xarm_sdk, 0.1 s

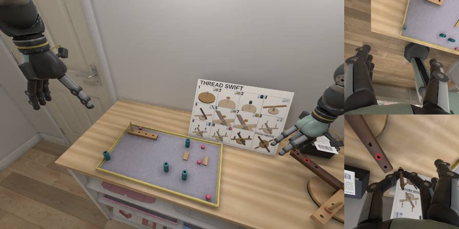R 575 -428 136, -1 6 -100, -25 97 6, 2, tips 0 -11 144, 23 77 145, 0 8 146, -23 79 145. L 470 366 355, 0 0 -100, 0 -100 0, 126, tips 0 76 145, 23 -74 147, 0 -74 147, -23 -74 147. Base. Camera 140 9 613, 77 9 -64, 11 -99 0
right.set_servo_cartesian([575.4, -427.7, 135.6, 176.4, 0.3, -165.4])
right.set_gripper_position(11)
right.move_thumb(0.0, -11.4, 144.1)
right.move_index(23.0, 77.4, 145.0)
right.move_middle(0.0, 8.0, 146.4)
right.move_ring(-23.0, 78.7, 144.9)
left.set_servo_cartesian([469.9, 366.1, 355.1, 180.0, 0.1, 0.0])
left.set_gripper_position(850)
left.move_thumb(0.0, 75.7, 144.9)
left.move_index(23.0, -74.1, 146.5)
left.move_middle(0.0, -74.1, 146.5)
left.move_ring(-23.0, -74.1, 146.5)
base.move(0.0, 0.0, 0.0)

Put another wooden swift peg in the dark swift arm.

right.set_servo_cartesian([566.1, -468.9, 130.5, 176.1, 0.3, -165.5])
right.set_gripper_position(0)
right.move_thumb(0.0, 3.3, 137.1)
right.move_index(23.0, 78.1, 144.9)
right.move_middle(0.0, -14.7, 133.3)
right.move_ring(-23.0, 78.8, 144.9)
left.set_servo_cartesian([470.1, 365.8, 355.1, 179.9, 0.1, 0.0])
base.move(0.0, -0.2, 0.0)
